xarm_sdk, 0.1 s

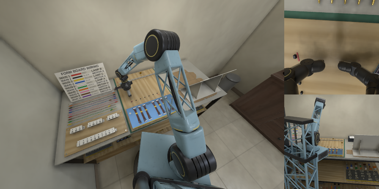R 589 423 25, -6 -10 -99, 87 49 -10, 27, tips 0 -26 158, 30 124 157, 0 24 161, -30 125 157. Base. Head 7 54. Camera 13 212 827, 59 7 -81, 12 -99 0
arm.set_servo_cartesian([589.1, 423.0, 25.1, -174.2, 3.6, 119.6])
arm.set_gripper_position(149)
arm.move_thumb(0.0, -26.3, 157.6)
arm.move_index(30.3, 124.1, 157.4)
arm.move_middle(0.0, 23.8, 160.6)
arm.move_ring(-30.3, 124.9, 156.7)
base.move(0.0, 0.0, 0.0)
head.move(6.8, 53.7)

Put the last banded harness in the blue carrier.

arm.set_servo_cartesian([588.5, 420.0, 26.9, -173.9, 3.7, 119.6])
arm.set_gripper_position(152)
arm.move_thumb(0.0, -26.2, 158.3)
arm.move_index(30.3, 121.9, 158.6)
arm.move_middle(0.0, 23.9, 160.5)
base.move(0.1, 0.0, 0.0)
